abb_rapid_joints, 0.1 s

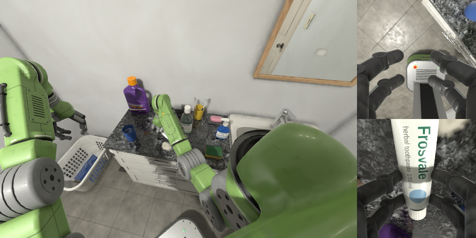R joints 6 8 50 59 136 129 17, 611 -247 885, 23 1 -97, -35 94 -7, 32, tips 18 -23 146, 18 25 146, -18 22 146, -18 -21 146. L joints -8 45 70 2 108 161 -154, 622 124 1097, 0 0 -100, 0 -100 0, 32, tips 18 24 147, 18 -24 146, -18 -24 146, -18 24 146. Torso joints 669. Camera 103 -46 1518, 58 -39 -71, -56 -83 0
T_ROB_R: MoveAbsJ [6.3,7.5,50.1,58.7,135.6,129.4,17.0], vmax, fine, tool0;
T_ROB_R: g_MoveTo 32.3;
T_ROB_R: Set_thumb [18.4,-23.2,145.8];
T_ROB_R: Set_index [18.4,25.0,146.0];
T_ROB_R: Set_middle [-18.4,21.9,146.0];
T_ROB_R: Set_ring [-18.4,-21.0,145.8];
T_ROB_L: MoveAbsJ [-7.8,45.4,70.0,2.0,108.3,161.2,-154.0], vmax, fine, tool0;
T_ROB_L: g_MoveTo 32.3;
T_ROB_L: Set_thumb [18.4,24.3,146.6];
T_ROB_L: Set_index [18.4,-24.0,146.5];
T_ROB_L: Set_middle [-18.4,-24.0,146.5];
T_ROB_L: Set_ring [-18.4,24.0,146.5];
Set_torso [669.3];

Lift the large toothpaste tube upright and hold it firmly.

T_ROB_R: MoveAbsJ [5.8,0.1,50.3,69.7,137.8,123.1,24.6], vmax, fine, tool0;
T_ROB_R: g_MoveTo 17.6;
T_ROB_R: Set_thumb [18.4,1.0,135.2];
T_ROB_R: Set_index [18.4,-9.9,130.2];
T_ROB_R: Set_middle [-18.4,-12.4,128.7];
T_ROB_R: Set_ring [-18.4,12.2,129.2];
T_ROB_L: MoveAbsJ [-7.8,45.4,70.0,2.1,108.3,161.2,-154.0], vmax, fine, tool0;
T_ROB_L: g_MoveTo 32.8;
T_ROB_L: Set_thumb [18.4,24.5,146.7];
T_ROB_L: Set_index [18.4,-24.1,146.2];
T_ROB_L: Set_middle [-18.4,-24.1,146.2];
T_ROB_L: Set_ring [-18.4,24.1,146.2];
